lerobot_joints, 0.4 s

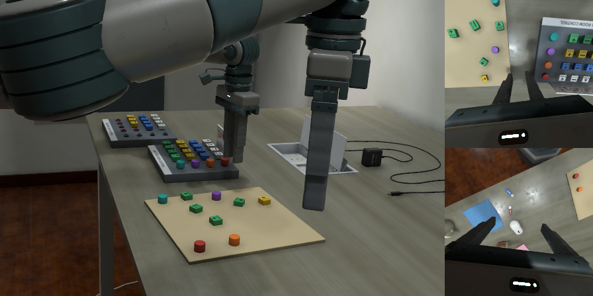R joints 104 44 -87 80 -82 104 -126, 674 -341 283, 0 0 -100, 29 96 0, 128. L joints 80 48 -79 94 84 -94 71, 639 323 87, -1 0 -100, -43 90 1, 34. Torso joints 612. Base. Camera 491 -1001 534, 9 95 -31, 100 -7 5
{"right_j1.pos": 104.2, "right_j2.pos": 44.1, "right_j3.pos": -87.4, "right_j4.pos": 80.4, "right_j5.pos": -81.9, "right_j6.pos": 103.7, "right_j7.pos": -125.9, "right_grip.pos": 100, "left_j1.pos": 80.2, "left_j2.pos": 48.2, "left_j3.pos": -79.4, "left_j4.pos": 94.1, "left_j5.pos": 83.8, "left_j6.pos": -94.0, "left_j7.pos": 70.5, "left_grip.pos": 27, "t1.pos": 611.8, "forward.pos": 0.0, "left.pos": 0.0, "turn_left.pos": 0.0}

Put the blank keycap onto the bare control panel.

{"right_j1.pos": 104.2, "right_j2.pos": 44.2, "right_j3.pos": -87.4, "right_j4.pos": 80.5, "right_j5.pos": -81.9, "right_j6.pos": 103.7, "right_j7.pos": -125.9, "right_grip.pos": 100, "left_j1.pos": 79.8, "left_j2.pos": 33.0, "left_j3.pos": -79.8, "left_j4.pos": 80.9, "left_j5.pos": 80.5, "left_j6.pos": -92.8, "left_j7.pos": 75.2, "left_grip.pos": 27, "t1.pos": 611.8, "forward.pos": 0.0, "left.pos": 0.0, "turn_left.pos": 0.0}
